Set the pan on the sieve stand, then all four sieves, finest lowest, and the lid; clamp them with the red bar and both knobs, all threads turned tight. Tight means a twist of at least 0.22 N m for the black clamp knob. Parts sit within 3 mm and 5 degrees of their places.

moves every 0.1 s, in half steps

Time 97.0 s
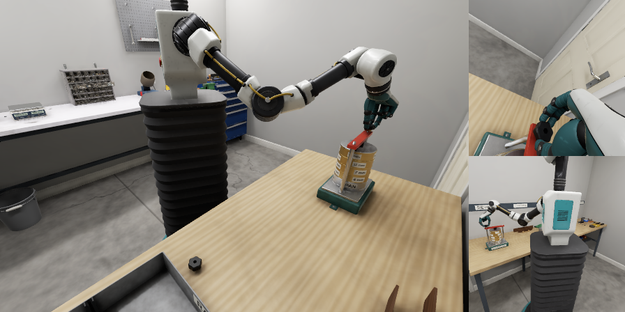C527 R618559425500600500587500549025t514527624i524567625m506567625r490543556l478541551e525539415

R496498500500586500500
R496498500500586500500
R496498500498586501500
R496498500498586501500
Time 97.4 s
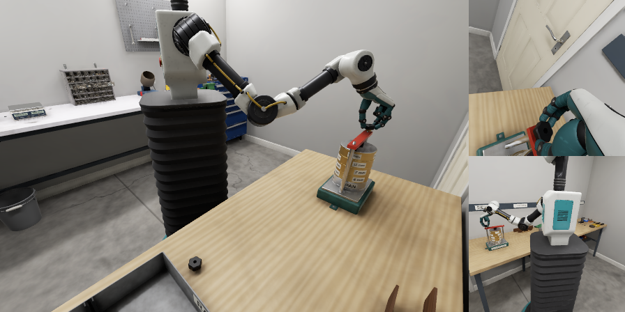C527 R618559425500600501600500491025t514527624i524567625m506567625r490543556l478541551e522546423

R496498500498584501500
R496498500500574500500
R496498500498558501500
R496498500499534503500
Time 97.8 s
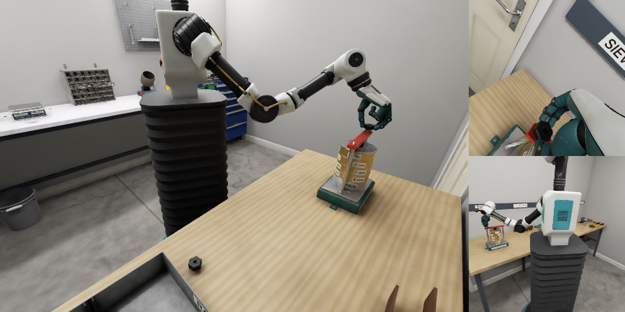C527 R618559425501600501585500447025t514527624i524567625m506567625r490543556l478541551e525548436

hold
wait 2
Rt501512497i499493498m500494498
Rt499500500i500499500m500499500
Rt500498500i500502500m500502500
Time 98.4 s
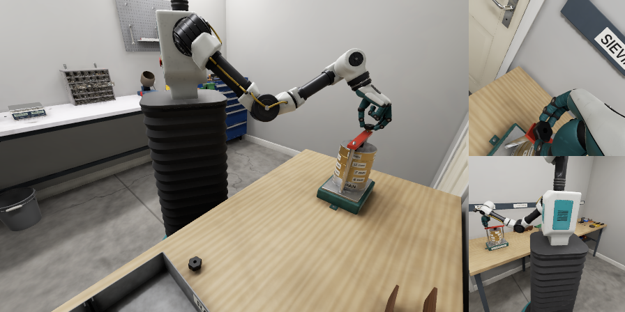C527 R618559425500600501583500444027t515526624i524568625m506568625r490543556l478541551e526547438

Rt500496500i500504500m500504500
hold
Rt500497500
Rm500501500
hold
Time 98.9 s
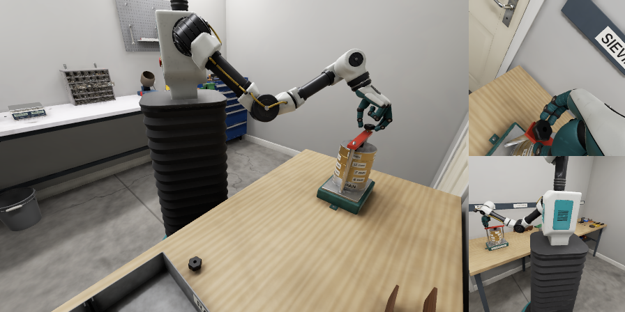C527 R618560425500600501583501445035t515522624i524571625m506571625r490543556l478541551e526547437

R501496502r500498504l500500503
R505500497m500501500l500499503
R516500501499492498500i500501500r500498507l501497504
R531498511499480498500l501498505
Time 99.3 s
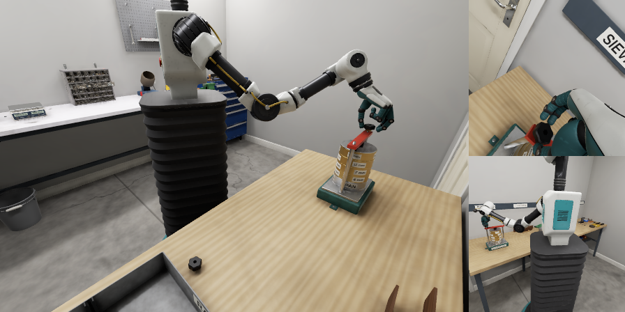C527 R620560425500600500584500446037t514520624i524572625m506572625r490541560l478540554e526546437

R540496513499468498500
R545496504500464500500t503506500r500500502
R537496485499462498500t502510500r500500502
R520498469499462498500t499512499l500500501
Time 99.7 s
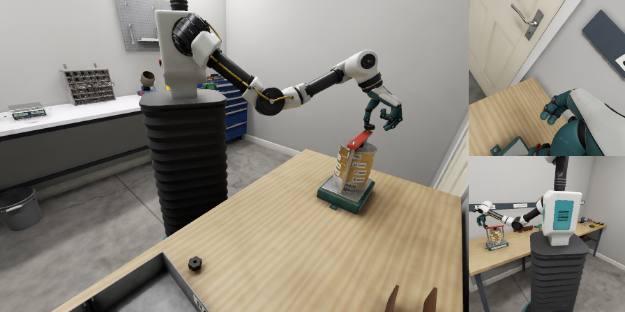C527 R628560427500600501594501467042t520515625i524572625m506572625r490541564l479539558e530541437

R499498462499462498500t495511499
R475498465500462500500t491506499
R458498483500462500500t489499500
R450500508500460500500t492492501r500499500
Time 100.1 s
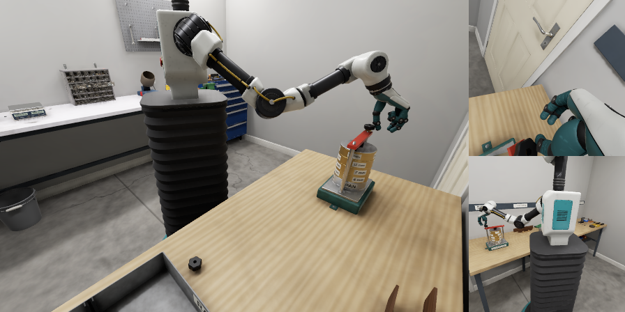C527 R626560420500600500600500492024t515533622i524572625m506572625r490541565l478539559e528542426

R457500534500460500500t496489502
R474498550500462500500t500489501
R494496555500462500500t503491501
R513496552502462499500t506496501
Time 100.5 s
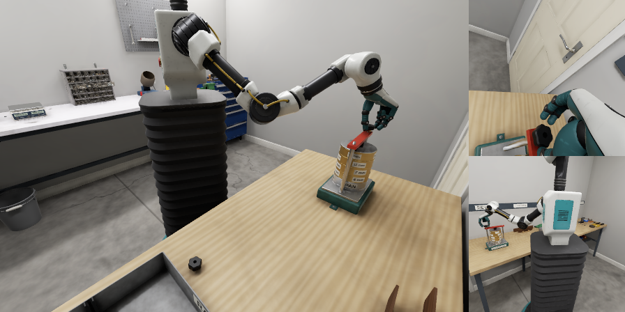C527 R620560426500600500599500516038t507519624i524572625m506572625r490540565l478539559e524544423

R528496537502462499500t508501501
R539498518502462499500t508507500
R537498494500462500500t504512499
R526496476499464498500t498516499
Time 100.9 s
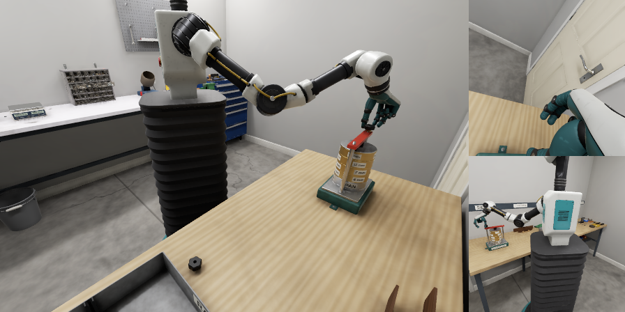C527 R626561432499600501590500544044t524513625i524572625m506572625r490540565l478539559e531537427

R506496463499462498500t494512499
R484496456499462498500t491506500
R463500467499462498500t489497501
R447502484500464500500t489489502
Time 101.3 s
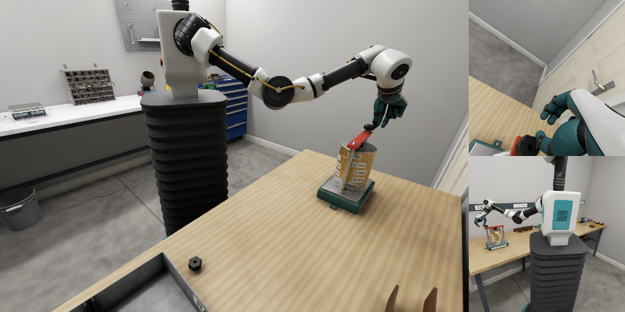C527 R626560427501600501576499565018t517539620i524572625m506572625r490540565l478539559e533532421

R445502510498472501500t493482504
R453502531t500477504
R475498547t508483503
R501498549t510493501
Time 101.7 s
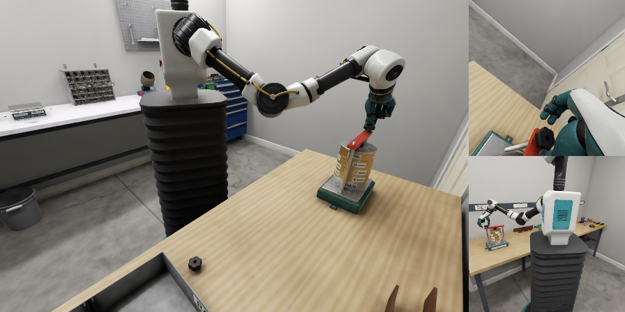C527 R618561429500600500567500574044t505514624i524572625m506572625r490540565l478539559e529536418

R525498539t511500501
R540498520t509507501
R542498499t505514500
R536498479t498519500
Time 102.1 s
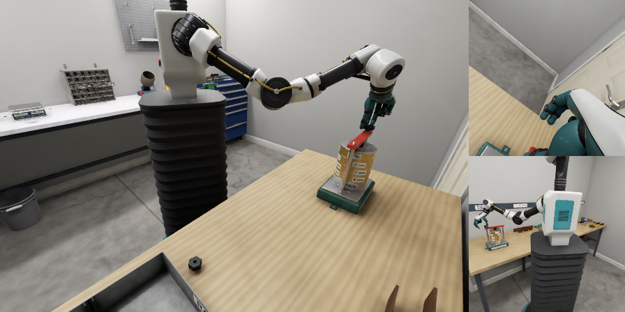C527 R624560434500600500567500574050t526507625i524572625m506572625r490540565l478539559e534532425

R521500462t492518499
R505498453499498498500t483518499
R488500455t478512499
R469500462t477499501
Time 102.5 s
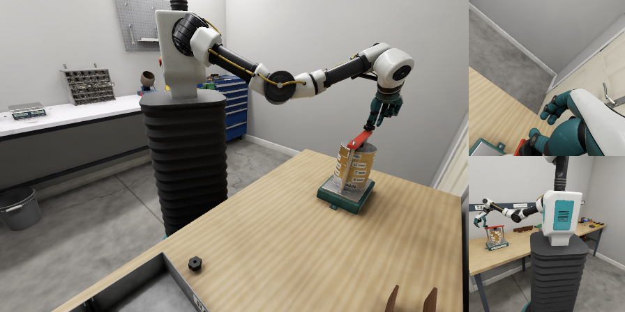C527 R626560429500600501567499574018t526539620i524572625m506572625r490540565l478539559e535529423

R456506484t483487503
R454502506t487477506
R463500524t492468508
R478500532t494462508
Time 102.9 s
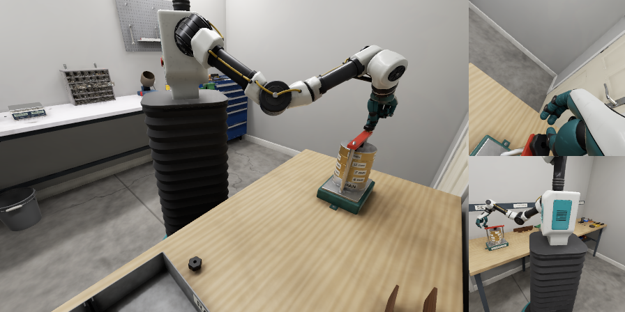C527 R621560431501600501566499575010t506548616i524572625m506572625r490540565l478539559e530535419

R499502528t498458508
R521506514t500458505
R531508495t504461503
R535508475t507464501
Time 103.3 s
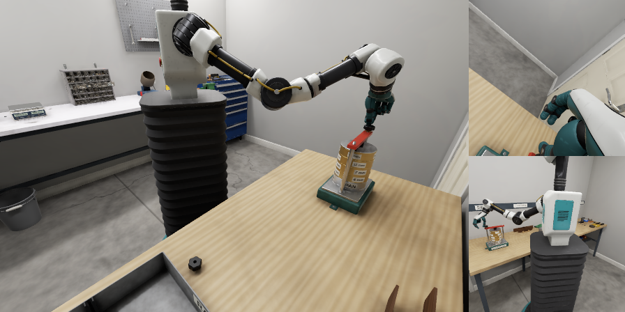C527 R624559436501600501566499575034t509524624i524572625m506573625r490540565l478539559e534532425

R523510457t507469499
R500510444t504472499
R477510442
R454510454t504473499
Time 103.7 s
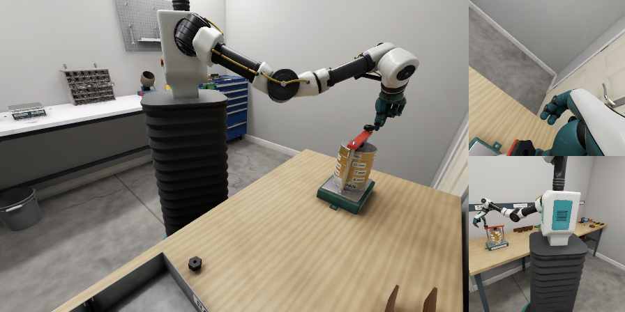C527 R627561428499600500567501575053t513505625i524572625m506573625r490540565l478539559e536528424

R449498488t505493499
R455494517t499518501r500500501
R470496538t498525501
R488498547t498522500l500500501
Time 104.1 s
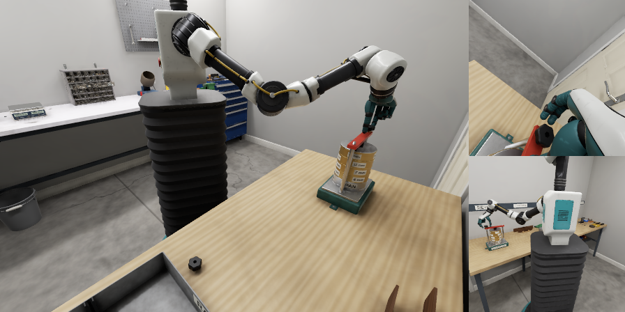C527 R618561428500600500567500574048t516509625i524572625m506573625r490540566l478539559e529536418

R508498541
R526498529
R539496514t499507499
R543496496t496508499
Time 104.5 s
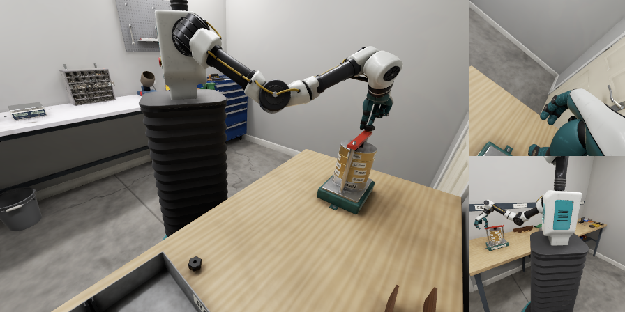C527 R622561435499600500567500574039t521518625i524572625m506573625r490540566l478539560e533534425

R536496475t492507499
R520496456t490502500
R494500449t491497500
R470500455t494493501
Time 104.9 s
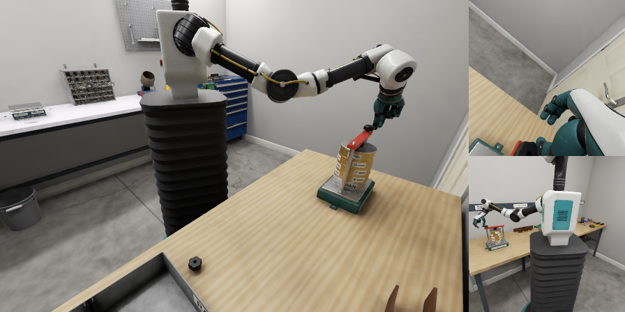C527 R628561429500600500567500574027t512530623i524572625m506573625r490540566l478539560e537527425

R456498475t498491501
R451494501t501492501
R459494526t503494501
R474496541t505497501
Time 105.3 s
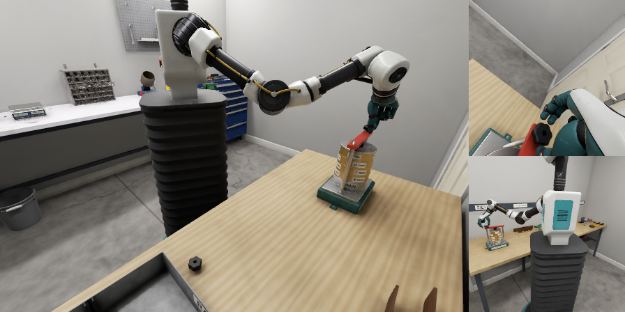C527 R619561427500600500567500574039t509519624i524572625m506573625r490540566l478539560e529535418

R497498547t506500501
R519498542t506504500
R536496526t504507500
R544498507t501509499
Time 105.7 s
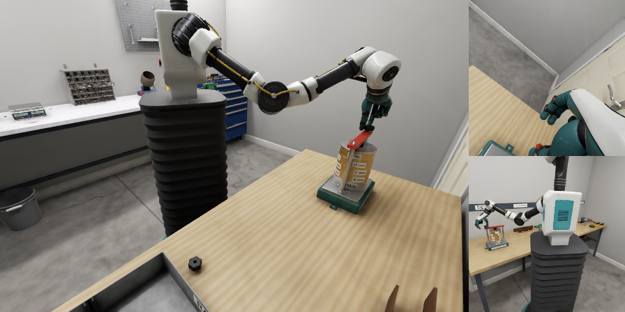C527 R621562435499600500567500574044t520514625i524572625m506573625r490540566l478539560e532535424

R541498483t496510499
R528496463t493507499
R507496452t491502500
R483498450t491496500
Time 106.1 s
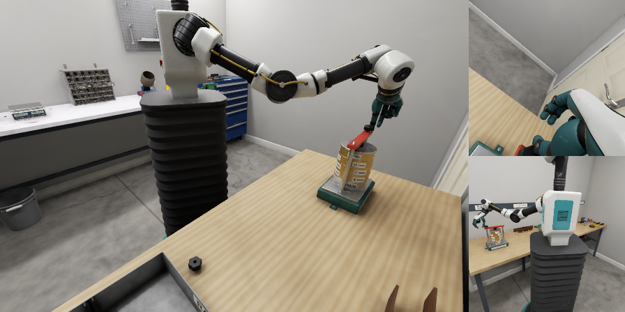C527 R628561431500600501567500574026t518531623i524572625m506573625r490540566l478539560e537528426

R463500463500496500500t493491501
R447500485500490500500t497487502
R448496504500480500500t501488502
R457492513500470500500t505491502
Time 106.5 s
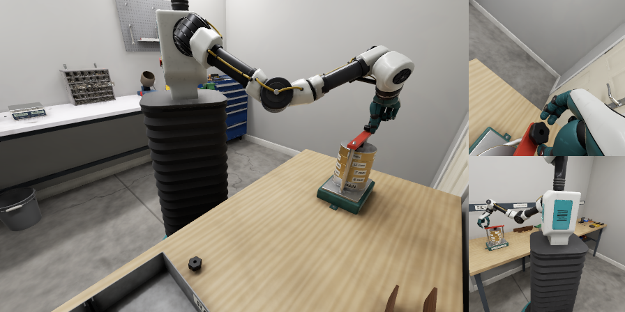C527 R620562426500600500562500579037t509521624i524572625m506573625r490540566l478539560e531533418

R477490507500466500500t505496501
R496494493500464500500t504501500
R507496487500470500500t503503500
Rt501504499
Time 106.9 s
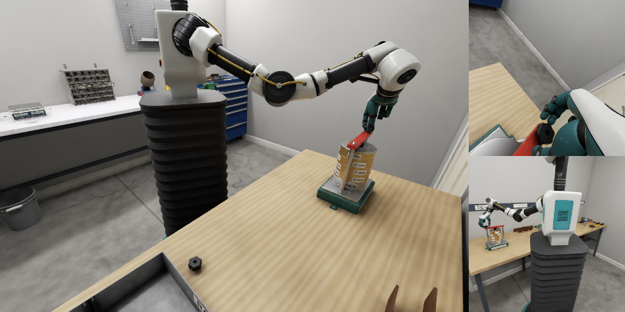C527 R618561426500600500542500591039t514519625i524572625m506573625r490540566l478539560e535527419

R497496499500496500500
hold
hold
R496496502
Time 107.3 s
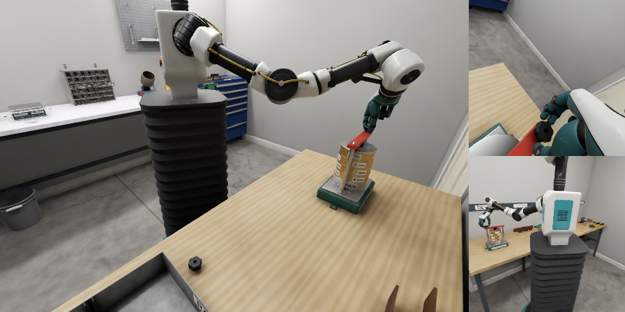C527 R618561425500600500540500592036t515521624i524572625m506573625r490540566l478539560e535526420

hold
R500498504
R500500509
R498500517500508500500
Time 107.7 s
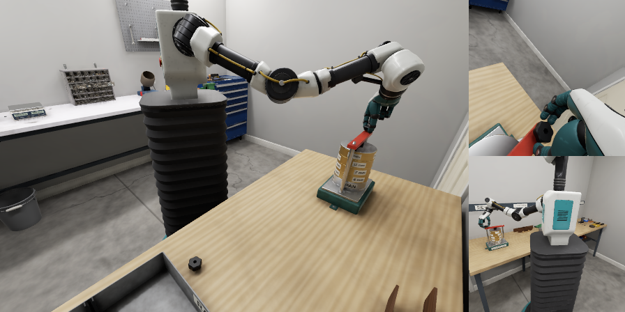C527 R619561426500600500540500592036t515521624i524572625m506573625r490540566l478539560e536526420

R488498529498522501500
R489498539500532500500t501502500
R501496546502536499500t503505500
R523496540502534499500t504508500
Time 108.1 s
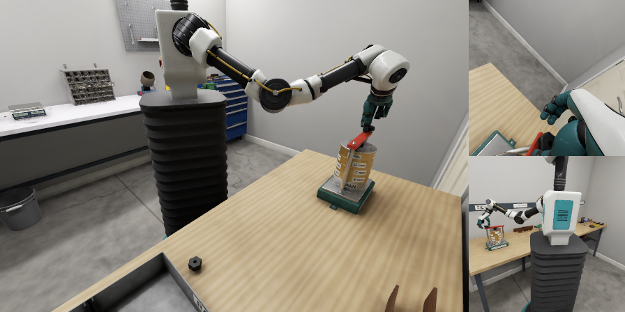C527 R618562431500600500557500583046t513512625i524572625m506573625r490540566l478539560e531534420

R543496527500526500500t503513500
R547498505499518498500t499516499
R545498486t495522498
R531498468t490527498
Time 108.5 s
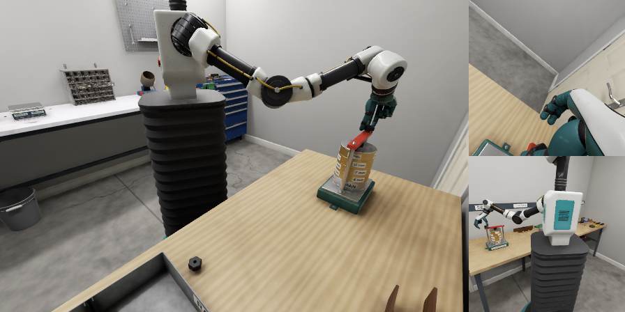C527 R624562432499600500568501574053t531504624i524572625m506573625r490540566l478539560e535531426

R515498459501498497500t485531498
R496498462t481531497
R481498472t474529496
R476498492t472524495
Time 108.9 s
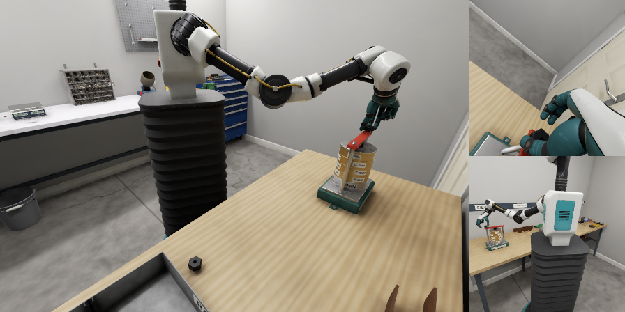C527 R621562428499600500568500573034t536524623i524572625m506573625r490540566l478539560e532532420

R477496516t472518495
R491494531t474513495
R512494541t478510496
R534494536t481509496
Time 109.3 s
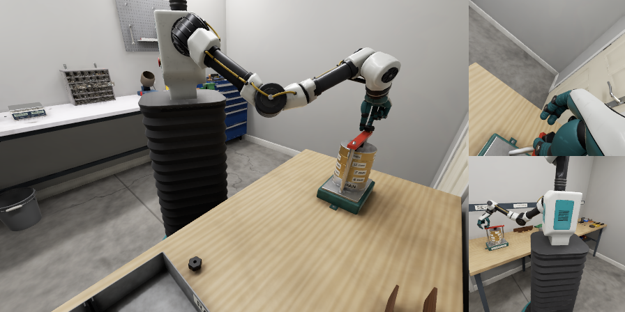C527 R618562431499600500568501574033t516525624i524572625m506573625r490540566l478539560e529537420

R552494523t484512495
R555496497
R540498468t486502497
R513498460t506490503
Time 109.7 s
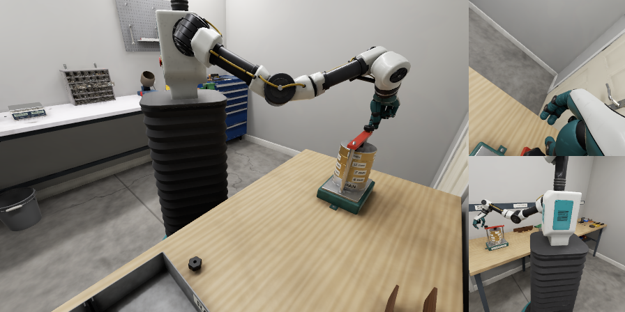C527 R627562432499600500567500574021t501537619i524572625m506573625r490540566l478539560e536529426

R485492458t511486505
R463492472499496498500t513487504
R452494493499490498500t508493502
R453494509500480500500t506496501
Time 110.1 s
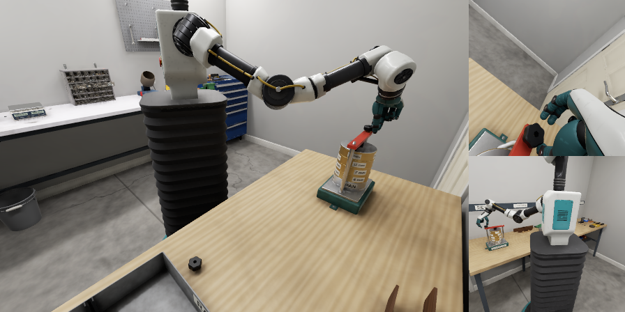C527 R623562425500600500565500576035t509522623i524572625m506573625r490540566l478539560e533532420

R459494512501470502500t507498501
R476492506501466502500t507500501
R496492493500464500500t503501500
R506494490500470500500t499501500
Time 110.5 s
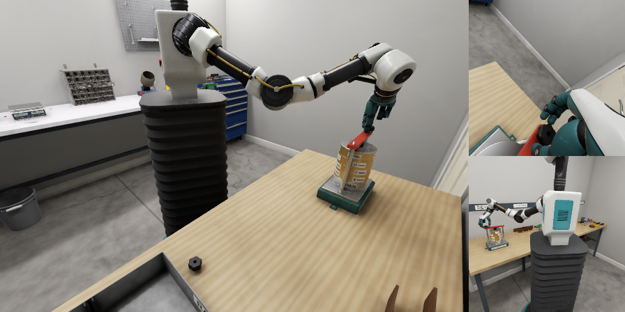C527 R618561426500600500546500589037t517520625i524572625m506573625r490540566l478539560e533529419

hold
hold
hold
hold
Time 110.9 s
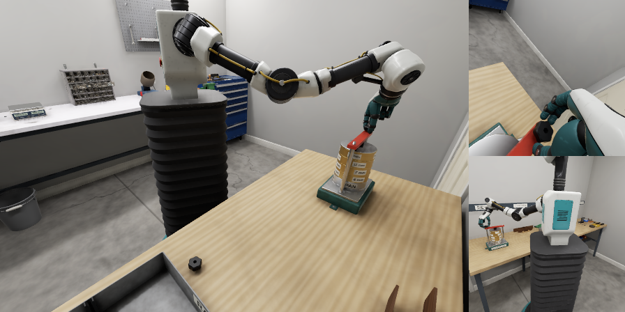C527 R619561425500600500540500592037t515521624i524572625m506573625r490540566l478539560e536526420

hold
R497496506
R497498513499502498500
R492498524499514498500
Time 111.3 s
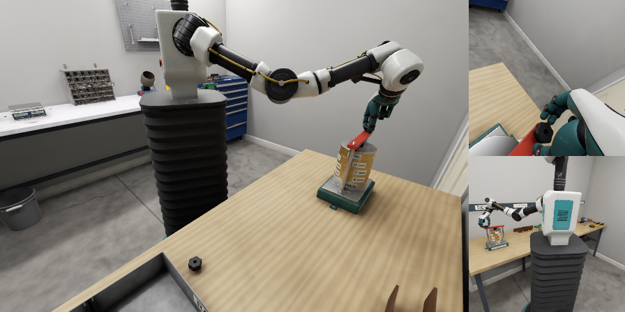C527 R619561426500600500540500591037t515521625i524572625m506573625r490540566l478539560e536527420

R486498534500528500500
R495496543502536499500
R513496543502536499500t501506499
R534496532502530499500t500508499
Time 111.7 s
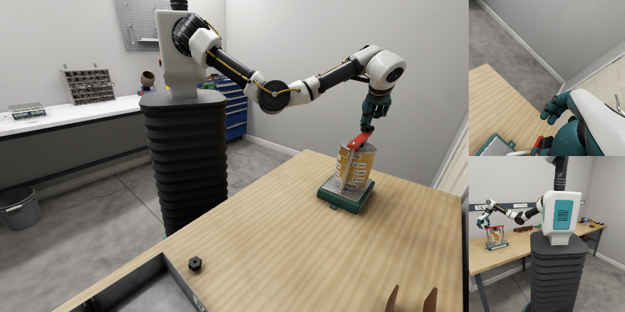C527 R618561432500600500559500581044t517514625i524572625m506573625r490540566l478539560e531535421

R547496516500522500500t499511499
R546496490t495513499
R534496466t491510499
R510500450t489504499
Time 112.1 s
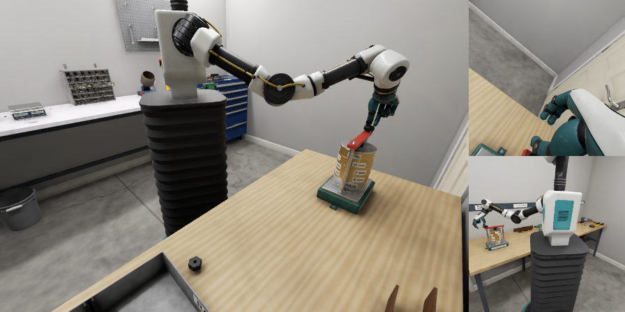C527 R627561433500600500567500574027t520530623i524572625m506573625r490540566l478539560e536529426

R484502447t491496500
R461500464t495491501
R449498488t498488502
R451496518t502489502
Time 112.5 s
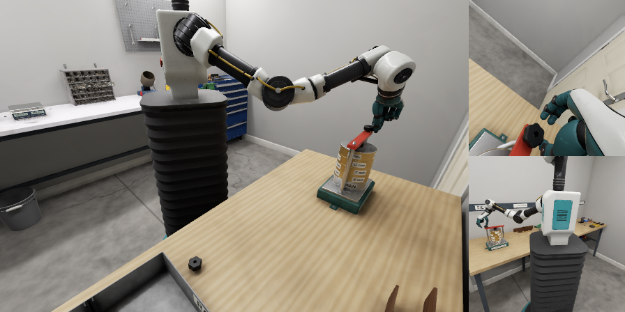C527 R622562425500600500567500574031t507527623i524572625m506573625r490540566l478539560e532533419

R465496541t506491502
R492496549t508496501
R517498545t507501500
R537498528t505505500
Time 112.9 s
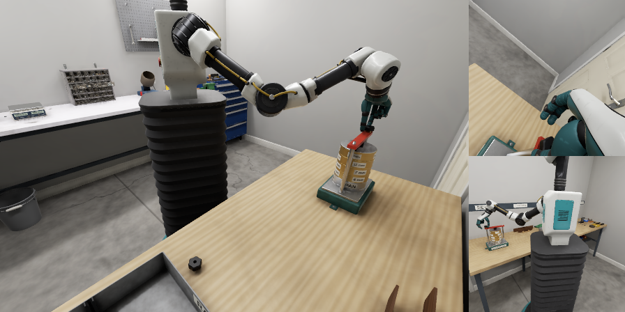C527 R619562433500600500567500574045t516513625i524572625m506573625r490540566l478539560e530537421

R544498507t502508499
R540496482t497511499
R527494461t494510499
R506496450t487506500
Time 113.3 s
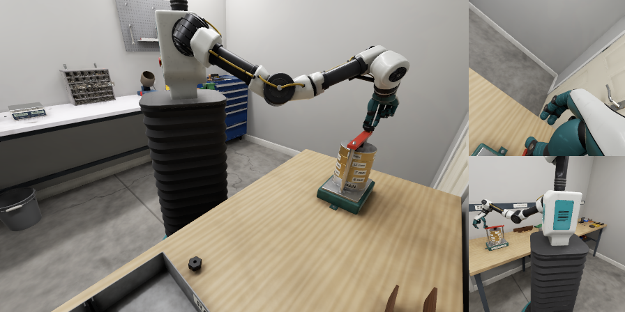C527 R626561433500600501567500574030t528527623i524572625m506573625r490540566l478539560e536529426

R484502447t485497501
R460506462498492501500t486488503
R444506479498484501500t485479504
R443506493498474501500t492472505
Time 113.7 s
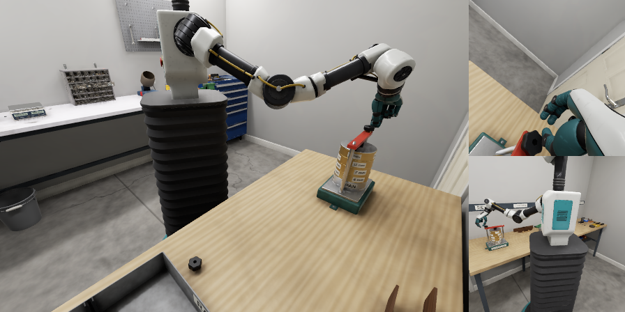C527 R623560428501600501563499577011t509547617i524572625m506573625r490540566l478539560e533531420

R452504493499468503500t496464507
R468502485499464503500t503457509
R481500476497466504500t512451509
R485502474497478504500t516447508
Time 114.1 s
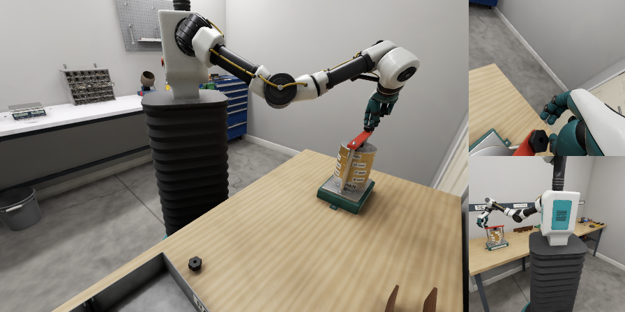C527 R620559427502600500543499590026t498532620i524572625m506573625r490540566l478539560e534528419

Rt520459502
Rt508504501
Rt502521501m500498500
Rt499525501
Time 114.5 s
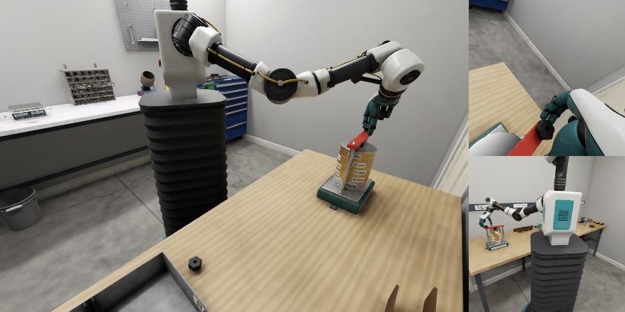C527 R618561425500600500540500592052t516506625i524573625m506573625r490540566l478539560e535526420

hold
hold
R494492501
hold
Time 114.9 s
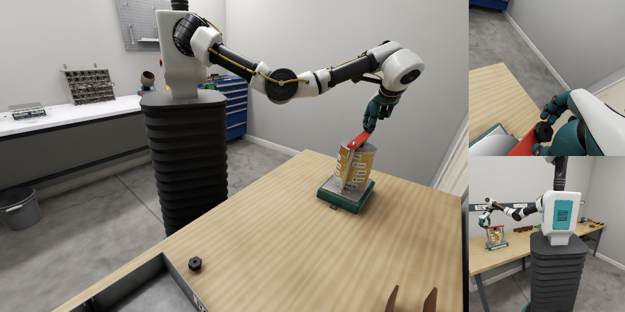C527 R618561425500600500540500592037t515520625i524573625m506572625r490540566l478539560e535526420

hold
hold
R501500506
R502502512500502500500
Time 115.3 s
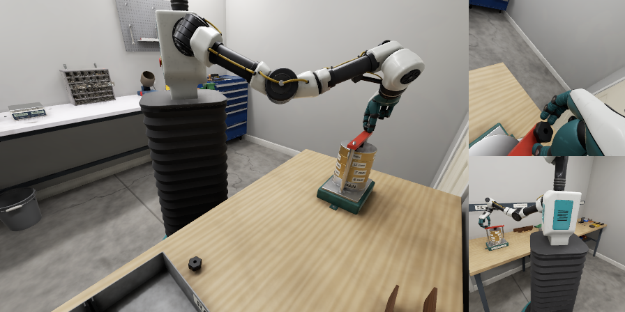C527 R619561425500600500540500592037t515520625i524573625m506572625r490540566l478539560e536526420

R494500523500514500500
R487498536499528498500t500502500
R495498543500536500500
R512496545502536499500t501508499
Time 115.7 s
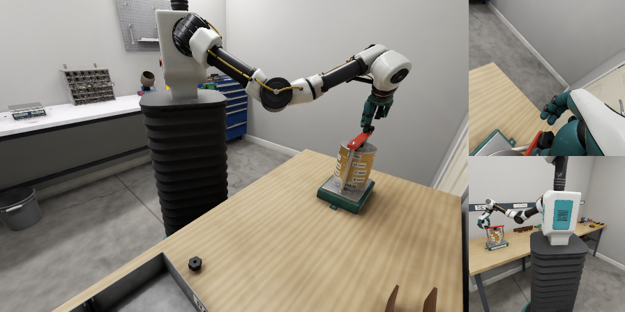C527 R618562430500600500554501584043t515514625i524573625m506572625r490540566l478539560e531533420

R534494532502530499500t500510499
R548496518501522497500t499514498
R547496491499514498500t495516498
R541496474t492522498
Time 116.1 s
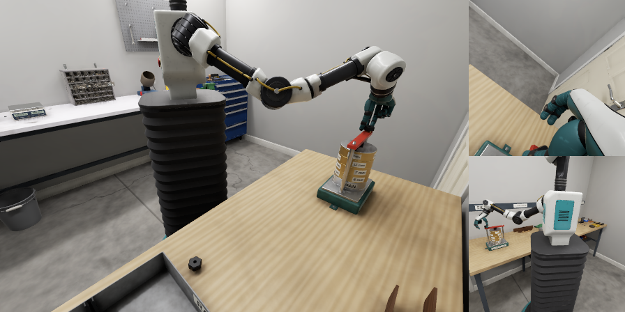C527 R623562433499600500567501574052t528505624i524573625m506572625r490540566l478539560e534532426

R523496461t488527498
R505496457t482529498
R486496464t477528497
R476496479t474524497
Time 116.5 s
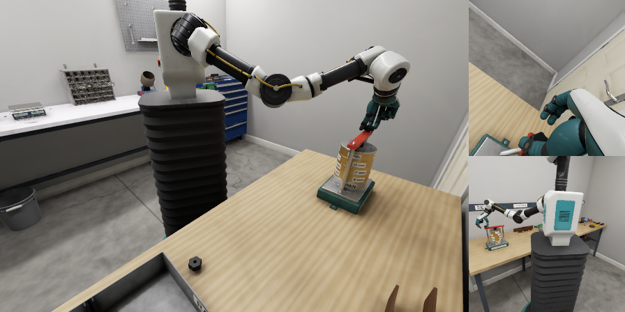C527 R622562428499600500568500573036t537522623i524573625m506572625r490540566l478539560e533532421

R474496502t473518497
R481494521t474512497
R500494536t478506497
R523494540t477505496
